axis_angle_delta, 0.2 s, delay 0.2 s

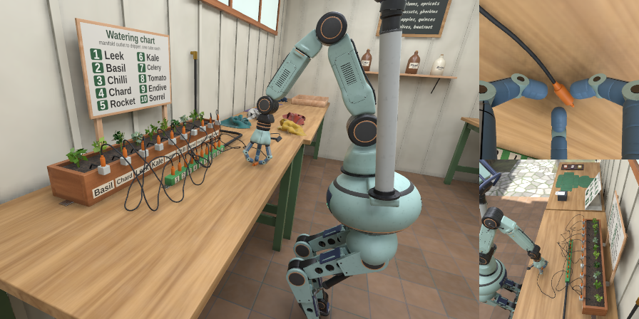R 360 48 11, 9 11 -99, -24 97 9, 28, tips 0 -22 132, 19 11 133, -19 11 132. Base. Camera 59 1074 418, 32 -88 -35, -93 -36 6

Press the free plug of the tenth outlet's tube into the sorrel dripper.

position: 0.1 0.0 -1.3; rotation: 0.35 -0.59 0.73 0.7; gripper: 2.9; thumb: 0.0 0.0 0.1; index: 0.1 0.0 0.0; middle: -0.1 0.0 0.0
